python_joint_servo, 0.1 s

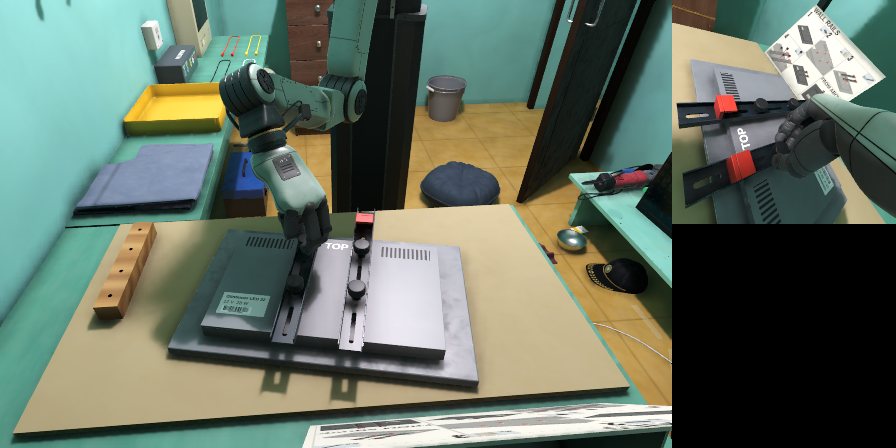R joints 17 13 106 33 -98 -52, 576 -30 108, 0 0 -100, 70 71 0, 18, tips 19 37 148, 31 74 149, 8 74 150, -13 51 67. Torso joints 684. Base. Camera 1128 142 595, -76 -16 -62, -20 98 -1
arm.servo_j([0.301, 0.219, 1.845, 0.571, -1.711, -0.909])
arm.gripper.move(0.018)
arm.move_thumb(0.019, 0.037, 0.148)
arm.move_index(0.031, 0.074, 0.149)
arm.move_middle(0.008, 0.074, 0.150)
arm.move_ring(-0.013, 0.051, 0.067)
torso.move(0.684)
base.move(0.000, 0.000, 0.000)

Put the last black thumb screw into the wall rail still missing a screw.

arm.servo_j([0.252, 0.135, 1.957, 0.399, -1.572, -0.588])
arm.gripper.move(0.003)
arm.move_thumb(0.019, 0.049, 0.145)
arm.move_index(0.030, 0.071, 0.148)
arm.move_middle(0.008, 0.069, 0.148)
